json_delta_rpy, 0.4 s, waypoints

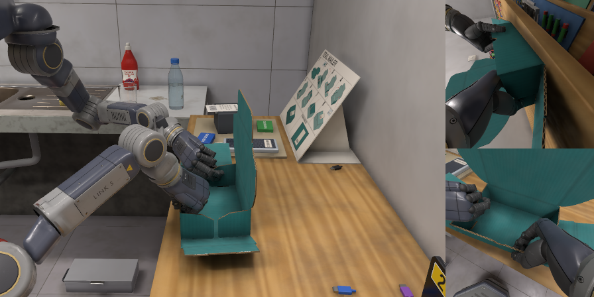R 469 -38 840, -23 42 -88, 97 11 -20, 0, tips 16 31 124, 21 43 123, 6 44 122, -10 43 56, -22 41 51. L 540 122 841, 84 8 -53, -10 99 -1, 0, tips 10 -41 123, 23 -54 126, 6 -54 124, -10 -43 56, -22 -42 51. Base. Camera 550 -839 1335, 0 92 -40, 100 0 1

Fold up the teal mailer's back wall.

{"right": {"position": {"x": 3.1, "y": -0.8, "z": -7.1}, "rotation": {"roll": -0.1, "pitch": 0.3, "yaw": -0.5}, "thumb": {"thumb_x": 1.4, "thumb_y": 24.8, "thumb_z": -8.3}, "index": {"index_x": -0.6, "index_y": -3.7, "index_z": -1.6}, "middle": {"middle_x": -0.8, "middle_y": -3.8, "middle_z": -1.8}, "ring": {"ring_x": -0.1, "ring_y": 0.2, "ring_z": -0.4}, "little": {"little_x": 0.6, "little_y": -0.8, "little_z": 0.8}}, "left": {"position": {"x": 21.1, "y": 2.1, "z": 22.0}, "rotation": {"roll": 0.3, "pitch": 2.0, "yaw": 0.1}, "grip": 0.06, "thumb": {"thumb_x": -0.2, "thumb_y": 4.5, "thumb_z": 0.3}, "index": {"index_x": -0.4, "index_y": -5.2, "index_z": 0.1}, "middle": {"middle_x": 0.3, "middle_y": -4.6, "middle_z": 0.3}, "ring": {"ring_x": -0.5, "ring_y": 0.4, "ring_z": -0.4}, "little": {"little_x": 0.7, "little_y": 0.8, "little_z": -0.2}}, "base": {"forward": -0.1, "left": 0.1, "turn_left": 0.0}}
